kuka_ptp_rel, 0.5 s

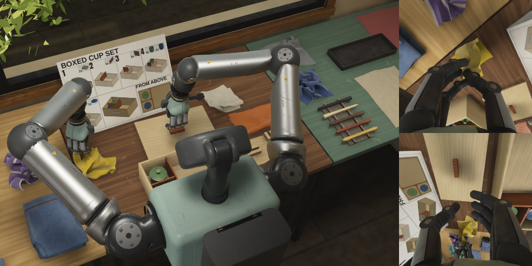R joints 120 28 -109 108 -71 14 -9, 538 -91 175, 18 9 -98, -98 1 -18, 20, tips 0 -20 145, 23 18 147, 0 18 147, -23 18 146. L joints 119 31 -125 91 -71 24 -76, 579 228 120, -2 1 -100, 73 -68 -2, 0, tips 0 4 145, 23 -4 146, 0 -13 147, -23 3 145. Torso joints 612. Base. Camera -522 378 1554, 55 -30 -78, -42 -91 5

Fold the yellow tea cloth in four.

R: PTP_REL {A1 -0.07, A2 0.00, A3 -0.04, A4 0.04, A5 0.06, A6 -0.10, A7 0.02}
L: PTP_REL {A1 4.58, A2 2.78, A3 -4.58, A4 3.12, A5 1.79, A6 0.88, A7 -17.48}
SET_torso({t1 0.8})
